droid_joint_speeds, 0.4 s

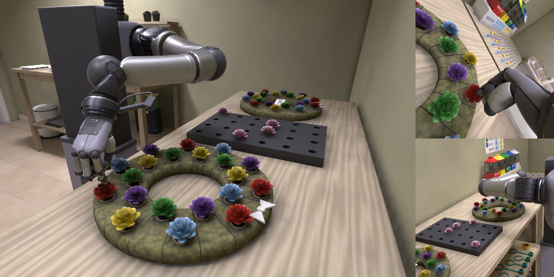R joints 112 112 -112 93 125 -64 -49, -423 -362 928, -1 0 -100, -95 -33 1, 0, tips 18 37 68, 15 38 103, 5 36 63, -8 33 55. Torso joints 768. Base. Camera -699 -695 1177, 84 38 -39, 41 -91 1

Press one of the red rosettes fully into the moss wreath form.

[0.01, 0.01, 0.02, -0.03, 0.00, 0.03, 0.00, 1.00, 0.000, 0.000, 0.000, -0.001, 0.001, 0.002, 0.000, 0.000, 0.000, 0.000, 0.000, 0.000, -0.001, 0.000, 0.000, 0.000]
